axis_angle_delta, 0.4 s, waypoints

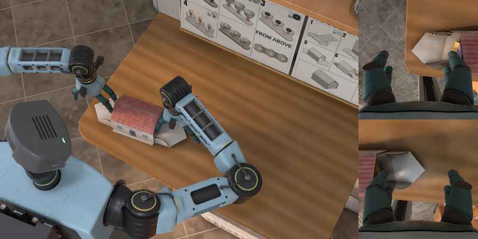R 424 -179 76, 0 -1 -100, 0 -100 1, 112, tips 18 -66 131, 19 66 131, -19 66 131, -19 -66 131. L 424 114 76, 0 0 -100, 0 -100 0, 112, tips 18 66 131, 19 -66 131, -19 -66 131, -19 66 131. Camera -253 -534 1582, 41 22 -88, 38 -92 -5

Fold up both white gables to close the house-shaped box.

right position: 0.4 -7.2 -2.2; rotation: -1.00 -0.03 0.04 5.9; gripper: 11.1; thumb: 0.0 0.1 0.0; index: 0.0 -0.1 0.0; middle: 0.0 -0.1 0.1; ring: 0.0 -0.1 -0.1
left position: 0.3 7.2 -2.2; rotation: 1.00 0.01 0.00 6.5; thumb: 0.0 0.1 0.0; ring: 0.0 0.1 0.0
